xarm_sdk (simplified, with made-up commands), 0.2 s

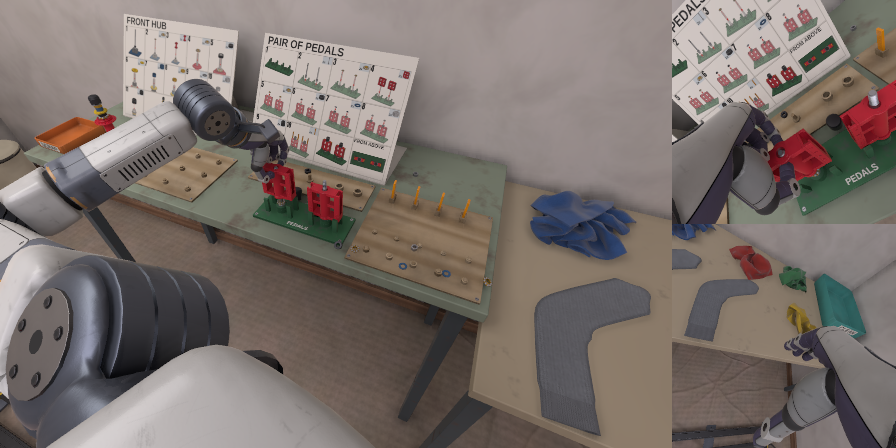R 425 -440 254, 0 0 -100, 100 0 0, 96, tips 15 -12 123, 21 106 124, 4 106 125, -13 107 122, -28 104 102. L 393 565 102, 5 -4 -100, -93 -36 -3, 8, tips 18 -30 106, 18 -62 108, 7 -45 62, -10 -42 56, -22 -42 51. Base. Head 47 46. Camera 105 60 534, 47 51 -72, 74 -68 0
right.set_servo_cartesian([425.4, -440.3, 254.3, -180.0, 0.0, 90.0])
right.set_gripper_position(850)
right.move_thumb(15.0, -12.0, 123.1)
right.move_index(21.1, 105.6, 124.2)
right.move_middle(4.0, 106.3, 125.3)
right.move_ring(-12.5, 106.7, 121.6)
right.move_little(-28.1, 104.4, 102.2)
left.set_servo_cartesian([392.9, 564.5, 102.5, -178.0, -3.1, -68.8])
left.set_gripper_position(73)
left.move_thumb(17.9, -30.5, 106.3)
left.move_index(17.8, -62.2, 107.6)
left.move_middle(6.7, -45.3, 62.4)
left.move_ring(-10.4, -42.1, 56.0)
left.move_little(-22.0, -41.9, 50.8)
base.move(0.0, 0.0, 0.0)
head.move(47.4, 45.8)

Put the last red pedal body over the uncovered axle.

right.set_servo_cartesian([425.3, -440.5, 254.1, -180.0, 0.0, 90.0])
right.move_thumb(14.9, -12.0, 123.1)
left.set_servo_cartesian([393.1, 564.3, 89.6, -177.9, -3.1, -68.8])
left.set_gripper_position(0)
left.move_thumb(17.9, -32.7, 103.9)
left.move_index(18.8, -55.3, 104.6)
left.move_middle(6.7, -45.4, 62.3)
left.move_ring(-10.6, -42.4, 55.7)
left.move_little(-21.4, -41.5, 51.0)
base.move(-0.1, 0.0, 0.0)
